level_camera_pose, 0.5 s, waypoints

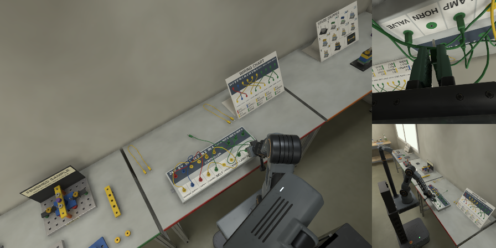R 213 1158 621, -20 86 47, -93 -2 -36, 12. Base. Camera 1287, -11 81 58, 99 13 0
R553790405480586547407498464012 B500500500

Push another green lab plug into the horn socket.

R551798411480586547408501460000 B499500500
